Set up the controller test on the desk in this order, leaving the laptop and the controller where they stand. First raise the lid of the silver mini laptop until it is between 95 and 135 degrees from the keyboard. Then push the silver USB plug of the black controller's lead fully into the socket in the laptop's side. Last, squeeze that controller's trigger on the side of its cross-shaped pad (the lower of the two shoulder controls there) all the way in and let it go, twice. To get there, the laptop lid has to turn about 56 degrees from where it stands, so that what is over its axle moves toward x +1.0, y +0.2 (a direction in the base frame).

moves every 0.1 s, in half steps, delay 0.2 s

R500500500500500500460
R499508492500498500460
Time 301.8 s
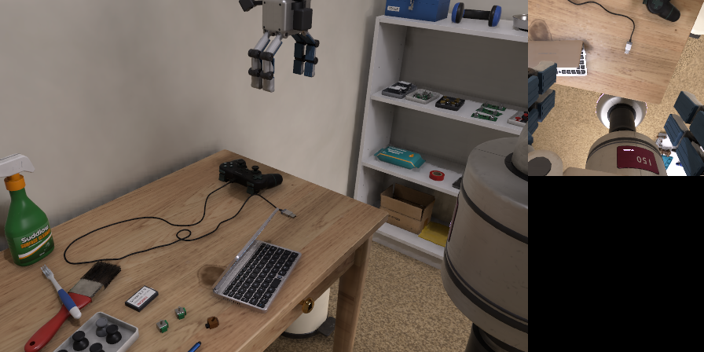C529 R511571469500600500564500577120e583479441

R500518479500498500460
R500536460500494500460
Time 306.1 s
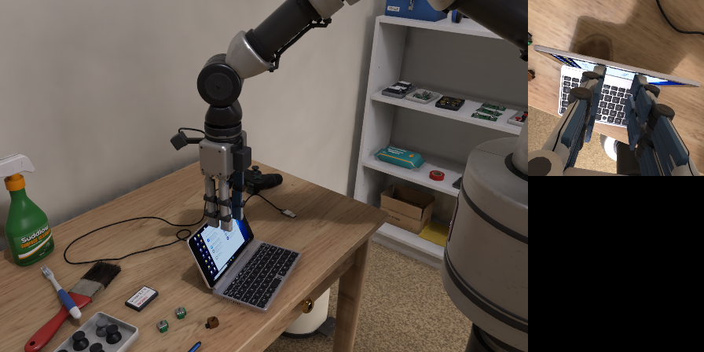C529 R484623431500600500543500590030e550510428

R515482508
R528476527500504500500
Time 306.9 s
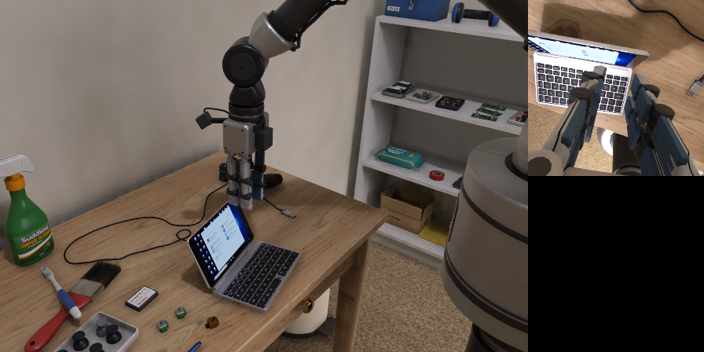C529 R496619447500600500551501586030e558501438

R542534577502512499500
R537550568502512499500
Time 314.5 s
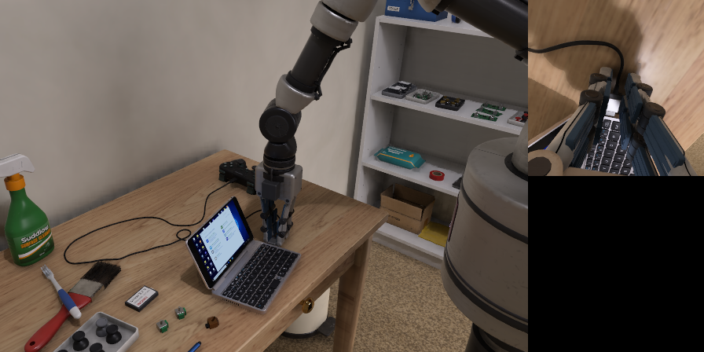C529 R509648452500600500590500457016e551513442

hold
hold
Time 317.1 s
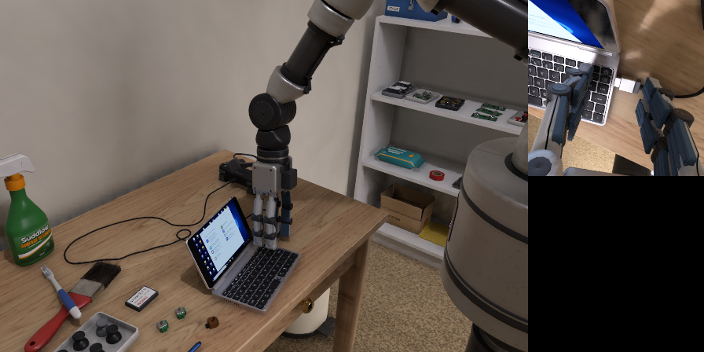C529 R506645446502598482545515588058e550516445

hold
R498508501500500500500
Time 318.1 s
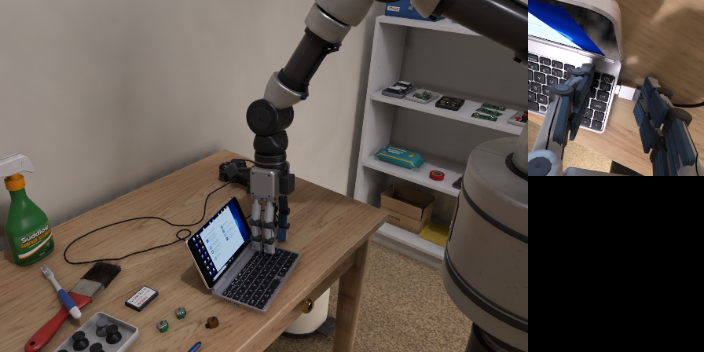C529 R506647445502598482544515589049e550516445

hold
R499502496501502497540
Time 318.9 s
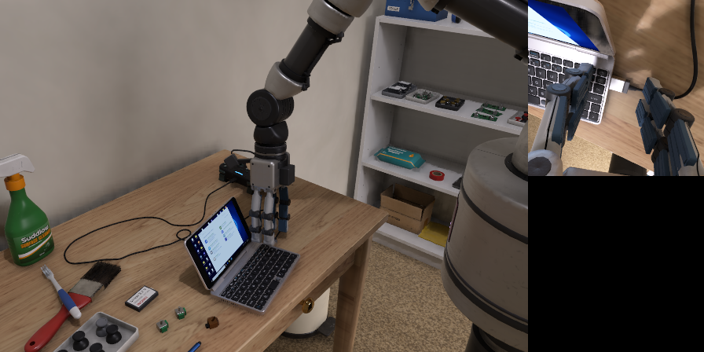C529 R506640451502599484546513588067e553511447

R500476599515512495540
R499486601517512494500
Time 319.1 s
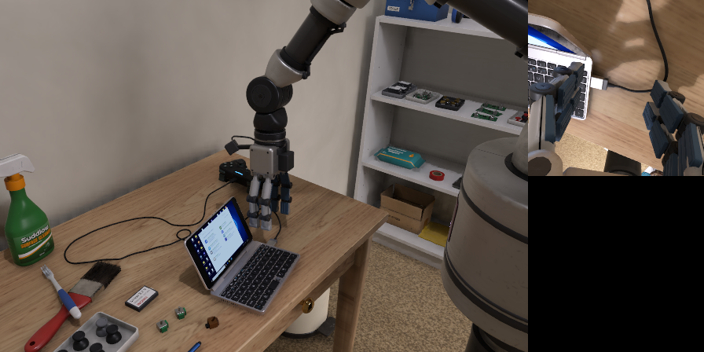C529 R506637460502599490549508587084e555510450

R499496599517512494500
R498502597517512494500
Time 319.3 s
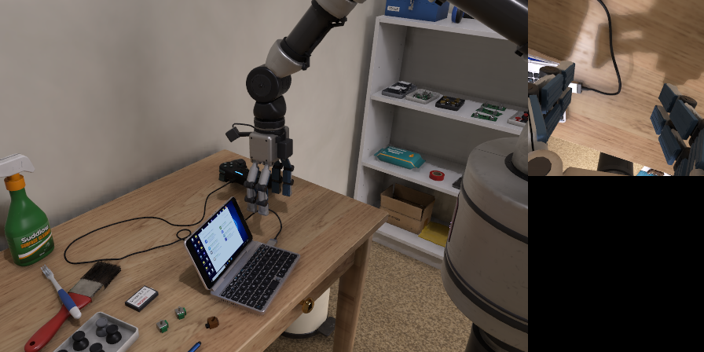C529 R506634471504600495553502585102e556511454

R498504597515512495500
R500506597515512495500
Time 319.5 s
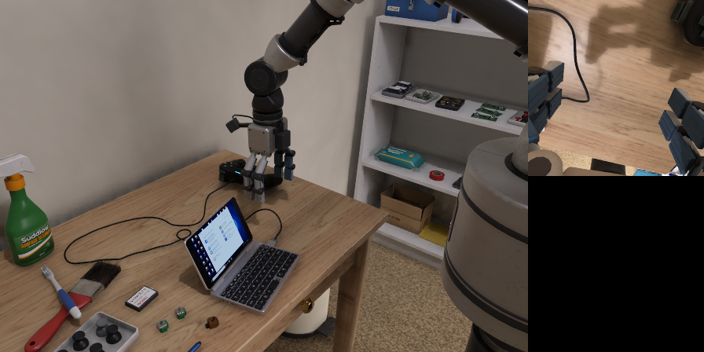C529 R505634481506600501557496582118e556514457

R498506591515512495500
R498504572513510496500
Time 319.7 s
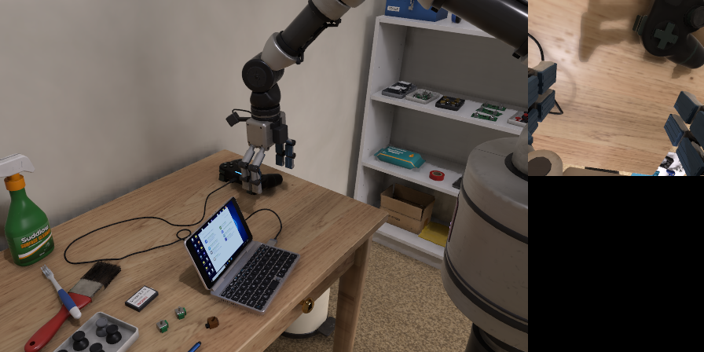C529 R505634492508600505560491579120e556517461

R500504551510506497500
R501502523506502498500
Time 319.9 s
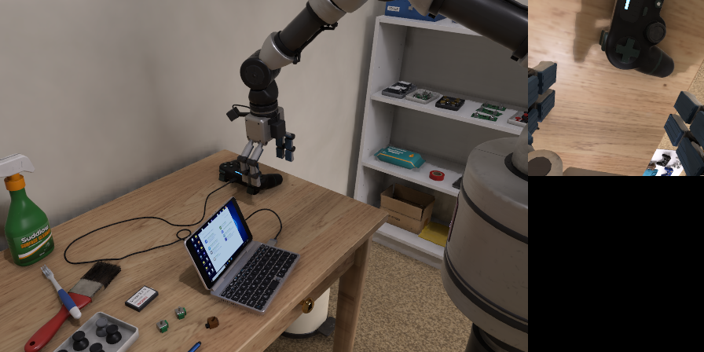C529 R505635501510599510564486576120e555521464

R501500508
hold
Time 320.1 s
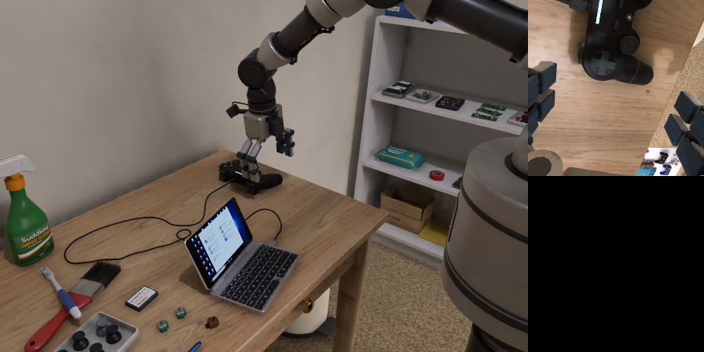C529 R505635505511599512565483574120e555523465

hold
R497512499
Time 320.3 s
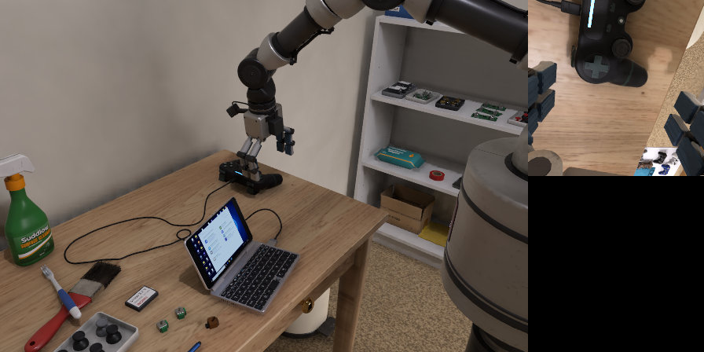C529 R505635506511598513565483574120e555523465

R497524497
R497536497
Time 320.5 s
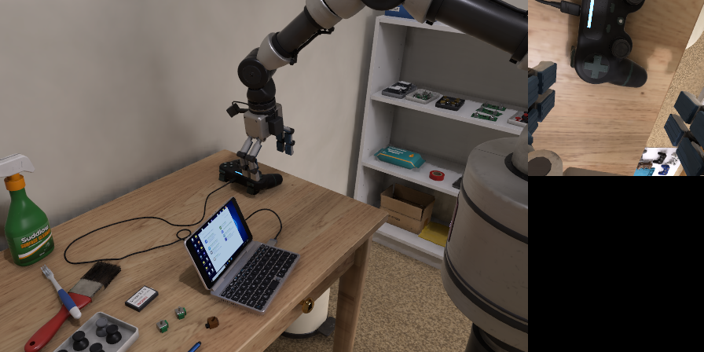C529 R505636506511598513565483574120e555523465

R497538499500498500500
R500540500
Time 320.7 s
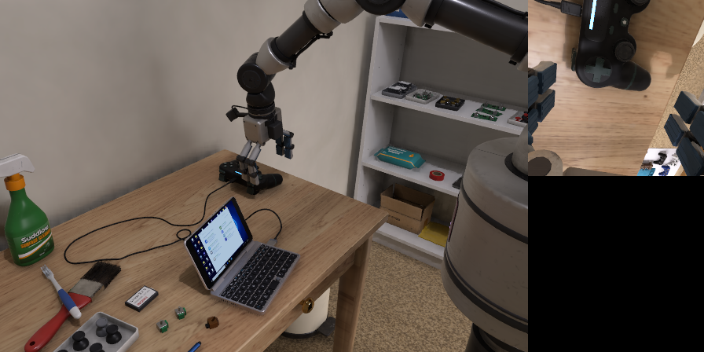C529 R505639505511598513565483574120e554526465

R501536502
R501528502
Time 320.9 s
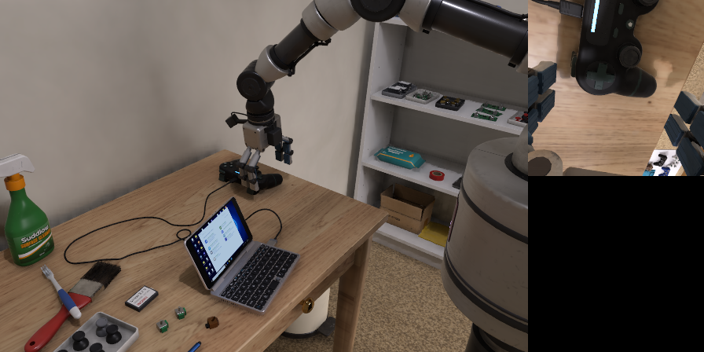C529 R505644505512598513564483575120e553529466

R501520502
hold
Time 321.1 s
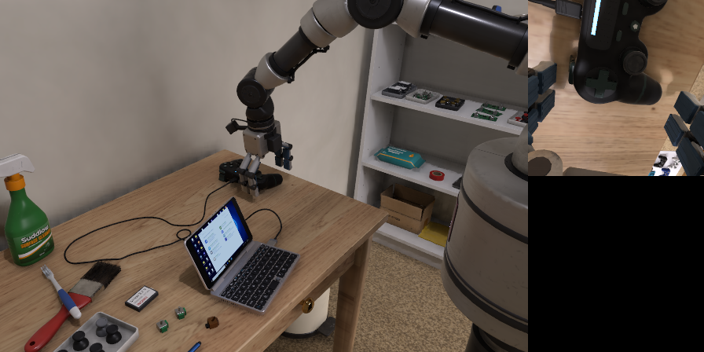C529 R505647506512598513564483575120e553531466

hold
hold
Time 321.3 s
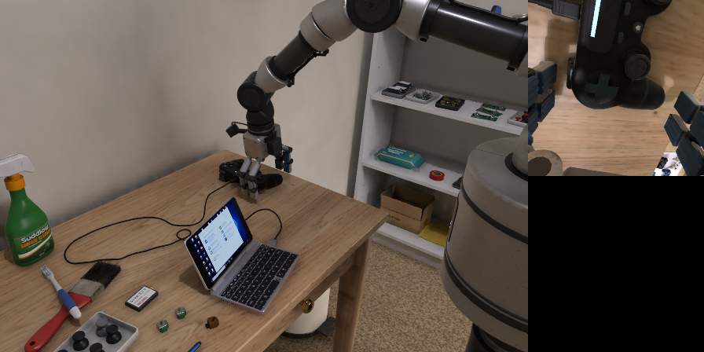C529 R505648506511598513564483575120e553532466

R500500500
R500500500500500500474
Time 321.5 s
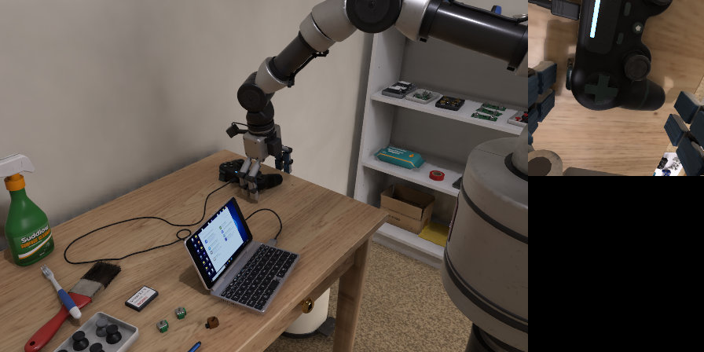C529 R505648506511598513564483575120e553532466

hold
hold
hold
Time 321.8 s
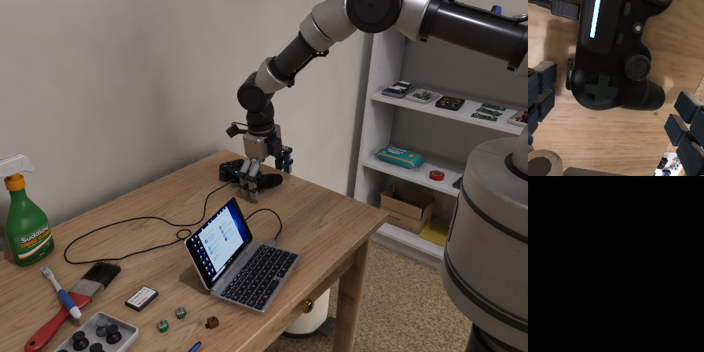C529 R505648506511598513564483575119e553532466

hold
hold
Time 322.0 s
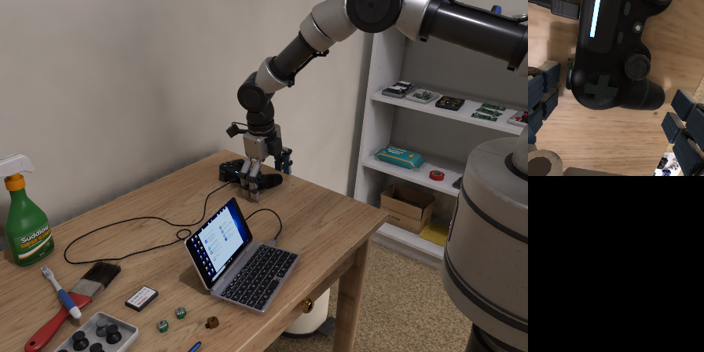C529 R505648506511598513564483575108e553532466

hold
hold
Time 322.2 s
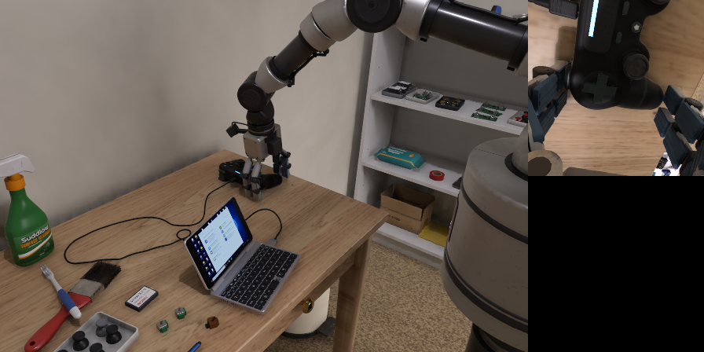C529 R505648506511598513564482575099e553532466

R500504500500500500493
R500504500498500501504
hold
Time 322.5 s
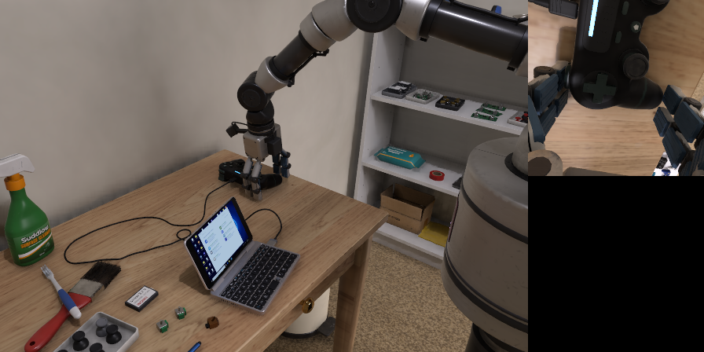C529 R505648506512598514564482575099e553532466

hold
R500504500500500500500
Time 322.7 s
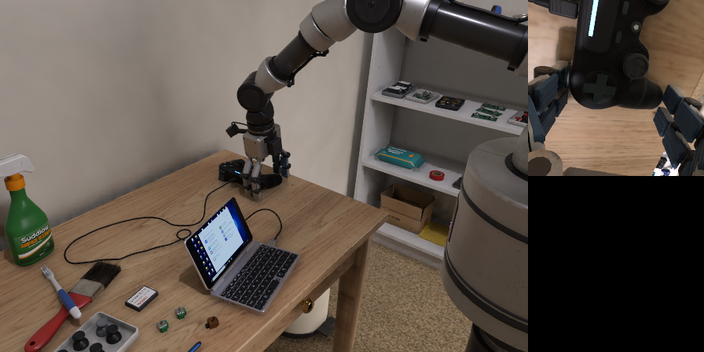C529 R505648506511598513564482575099e553532466

hold
hold
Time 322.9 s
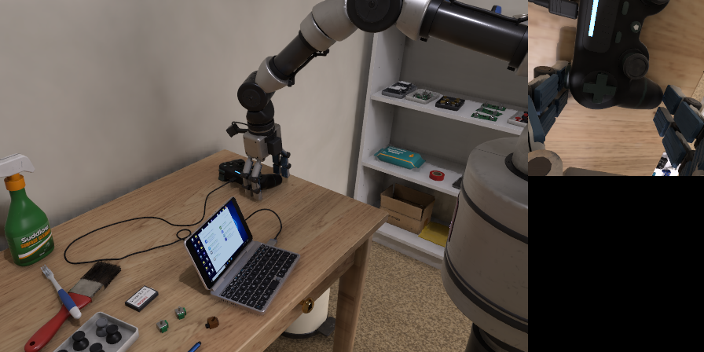C529 R505648506511598513564482575099e553532466

R500504500498500501515
hold
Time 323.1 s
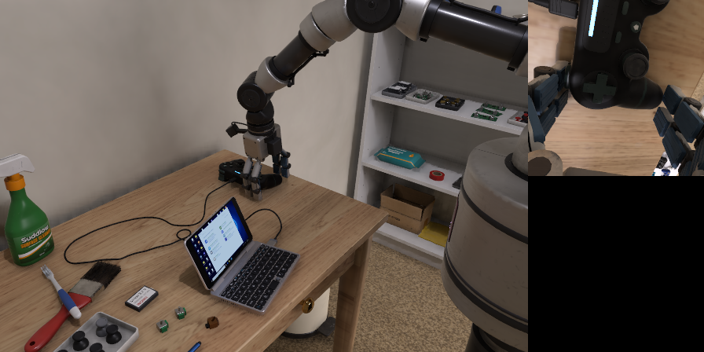C529 R505648506512598514564482575099e553532466

hold
hold
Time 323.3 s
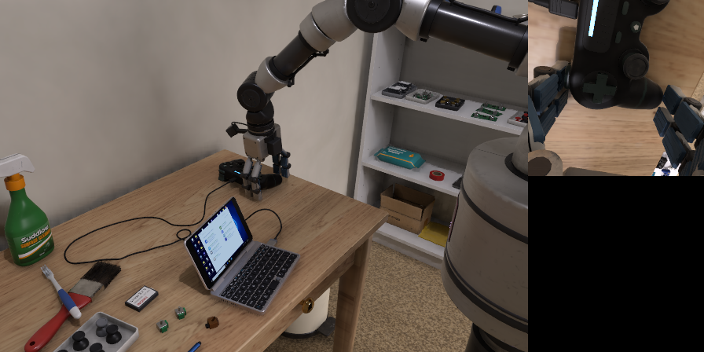C529 R505648506512598513564482575103e553533466

hold
hold
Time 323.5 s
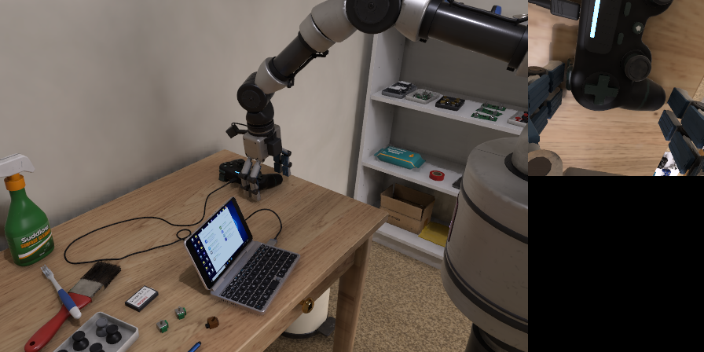C529 R505648506512598513564483575114e553533466

hold
hold
R500500500500500500479
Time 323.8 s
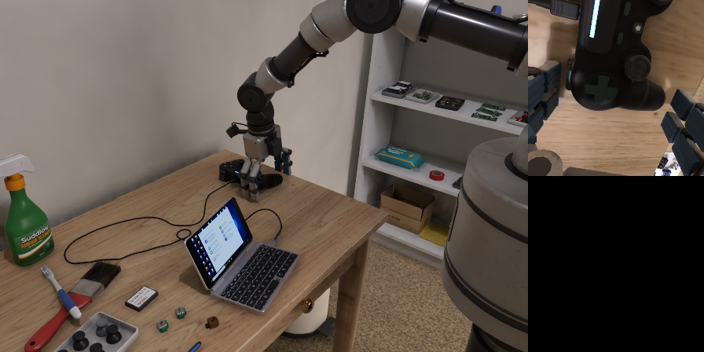C529 R505648506511599513564483575114e553532466

hold
hold
hold
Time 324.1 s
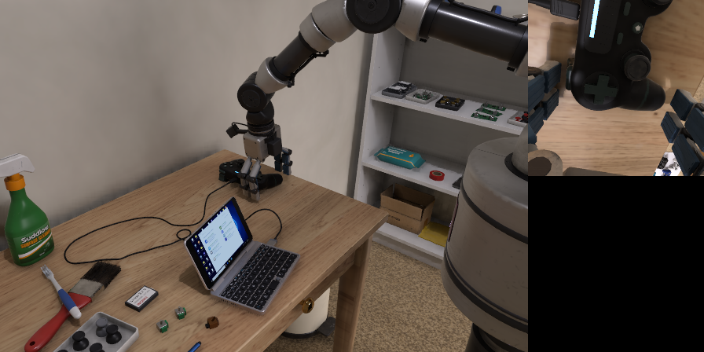C529 R505648506511599513564483575110e553532466

hold
hold
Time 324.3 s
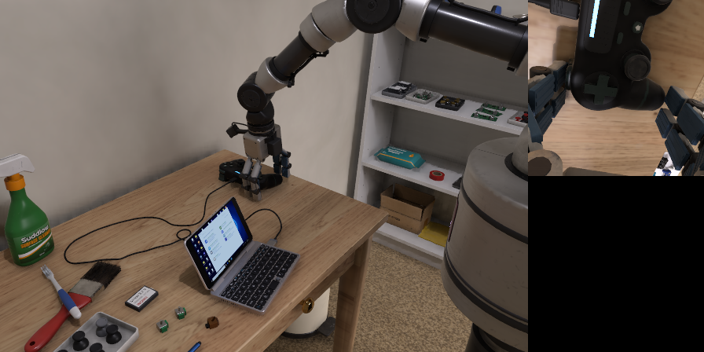C529 R505648506511598513564483575100e553532466

hold
R499502498500500500493
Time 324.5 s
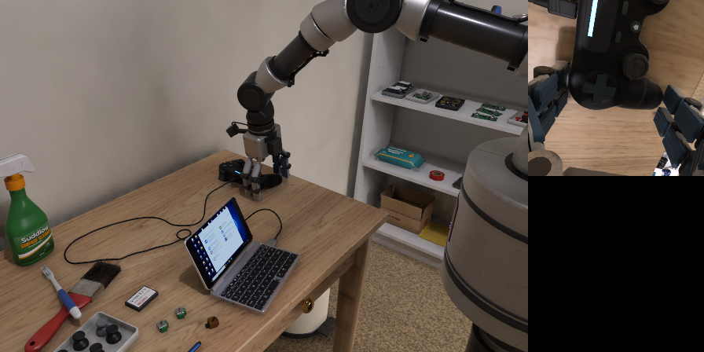C529 R505648506512598513564482575099e553532466

R499502498500500500504
hold
hold
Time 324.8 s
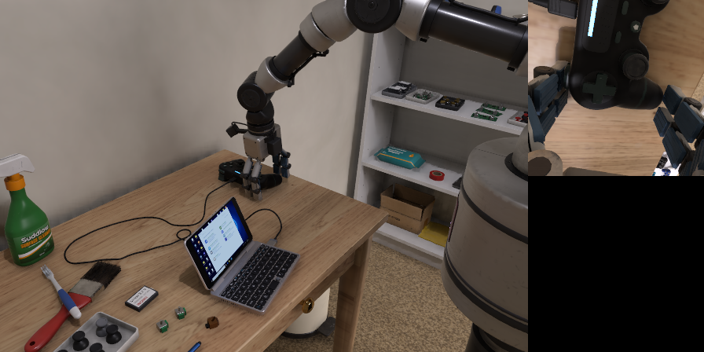C529 R505648506512598514564482575099e553532466

hold
hold
R500502500498500501521
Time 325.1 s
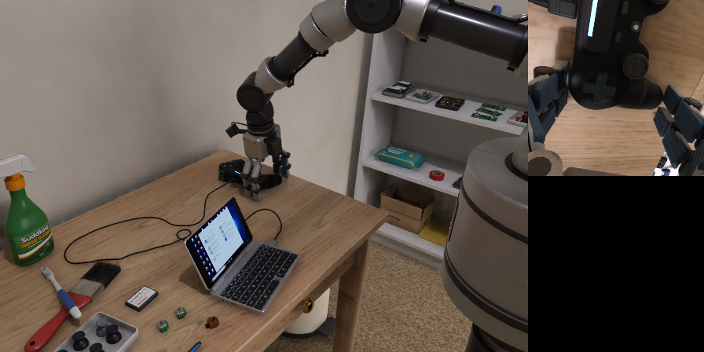C529 R505648506512598514564482575099e553532466

hold
hold
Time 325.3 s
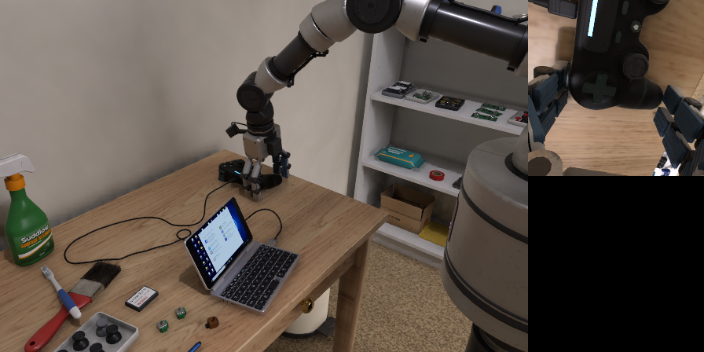C529 R505648506512598513564482575103e552533466

hold
hold
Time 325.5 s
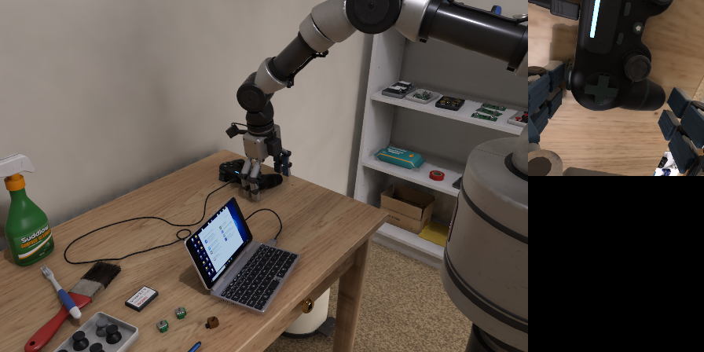C529 R505648506512598513564483575116e553533466

hold
R500494500
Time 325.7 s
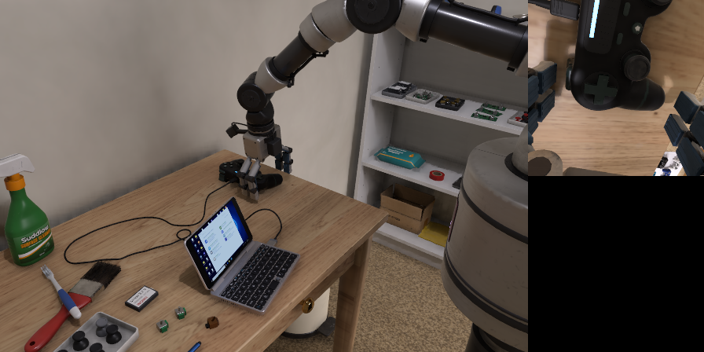C529 R505648506512598513564483575120e553533466

R499486498
R499474498
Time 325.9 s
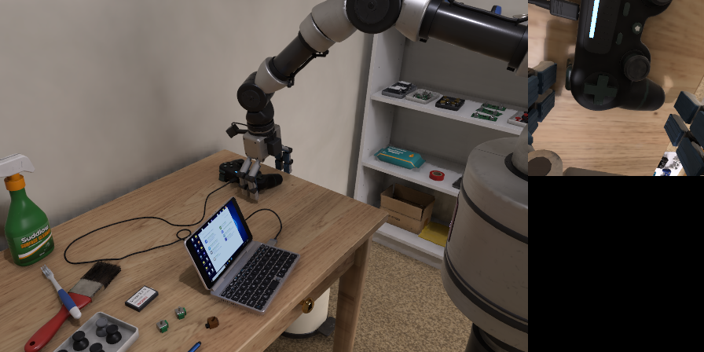C529 R505648506512598513564483575120e553532466

R499460496
R503448495499500503500
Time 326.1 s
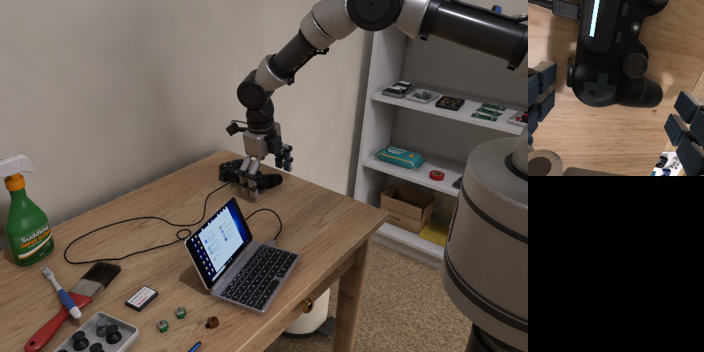C529 R505645505512598513564483575120e553530466

R508440493497500503500
R516432491493500504500
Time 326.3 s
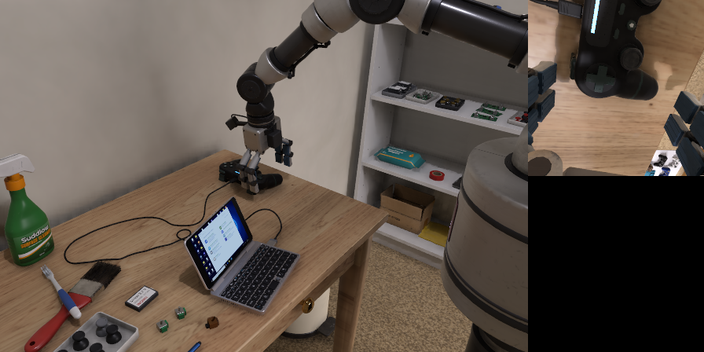C529 R505640505511599513564483575120e554526465

R521428487490500508500
R522436489490500508500
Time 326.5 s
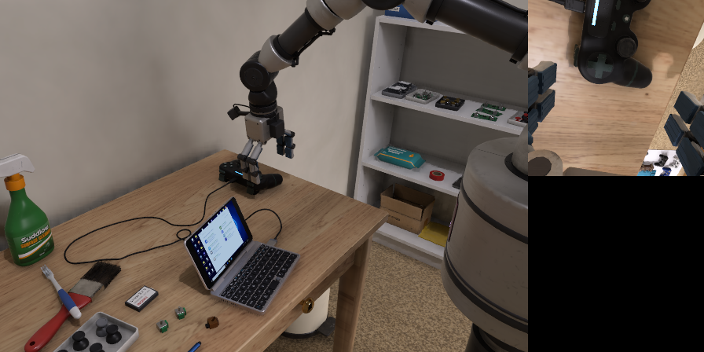C529 R506633504509599511564486575120e557519465

R517454493493500504500
R509474495494500502500
